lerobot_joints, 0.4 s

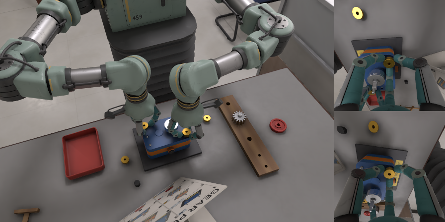R joints 92 34 -99 120 -123 98 78, 416 -125 92, 1 1 -100, -92 38 0, 26, tips 0 -21 146, 18 10 147, -18 10 146. L joints 85 12 -88 93 -131 110 71, 485 -5 92, 0 0 -100, 90 44 0, 26, tips 0 20 146, 18 -10 146, -19 -10 146. Torso joints 318. Base. Camera 864 -162 763, -57 15 -80, 31 95 -5
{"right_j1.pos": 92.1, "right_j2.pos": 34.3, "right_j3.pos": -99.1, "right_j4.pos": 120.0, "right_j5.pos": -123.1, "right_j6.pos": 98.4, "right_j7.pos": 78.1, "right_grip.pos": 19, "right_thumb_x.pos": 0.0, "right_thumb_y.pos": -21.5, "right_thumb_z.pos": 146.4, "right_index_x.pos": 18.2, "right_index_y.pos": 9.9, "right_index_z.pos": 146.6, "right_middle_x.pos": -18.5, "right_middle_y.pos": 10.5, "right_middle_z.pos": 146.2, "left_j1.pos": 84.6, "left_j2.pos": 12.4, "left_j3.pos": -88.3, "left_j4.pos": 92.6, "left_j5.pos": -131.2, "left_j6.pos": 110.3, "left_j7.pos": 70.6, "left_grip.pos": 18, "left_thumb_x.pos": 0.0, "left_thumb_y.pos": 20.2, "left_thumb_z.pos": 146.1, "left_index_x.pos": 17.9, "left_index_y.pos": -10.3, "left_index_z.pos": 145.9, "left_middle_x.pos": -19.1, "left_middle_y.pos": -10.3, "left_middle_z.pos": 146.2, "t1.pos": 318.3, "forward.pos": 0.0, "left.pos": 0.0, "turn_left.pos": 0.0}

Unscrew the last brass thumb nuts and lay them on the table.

{"right_j1.pos": 96.2, "right_j2.pos": 33.4, "right_j3.pos": -105.3, "right_j4.pos": 119.7, "right_j5.pos": -119.1, "right_j6.pos": 91.6, "right_j7.pos": 37.0, "right_grip.pos": 4, "right_thumb_x.pos": 0.0, "right_thumb_y.pos": -9.4, "right_thumb_z.pos": 141.3, "right_index_x.pos": 4.2, "right_index_y.pos": 2.4, "right_index_z.pos": 139.1, "right_middle_x.pos": -3.3, "right_middle_y.pos": 1.5, "right_middle_z.pos": 139.3, "left_j1.pos": 78.9, "left_j2.pos": 11.8, "left_j3.pos": -80.9, "left_j4.pos": 92.6, "left_j5.pos": -141.7, "left_j6.pos": 119.8, "left_j7.pos": 108.7, "left_grip.pos": 4, "left_thumb_x.pos": 0.0, "left_thumb_y.pos": 8.9, "left_thumb_z.pos": 141.0, "left_index_x.pos": 3.2, "left_index_y.pos": -2.2, "left_index_z.pos": 138.3, "left_middle_x.pos": -3.5, "left_middle_y.pos": -2.2, "left_middle_z.pos": 138.6, "t1.pos": 322.3, "forward.pos": -0.1, "left.pos": 0.0, "turn_left.pos": 0.0}
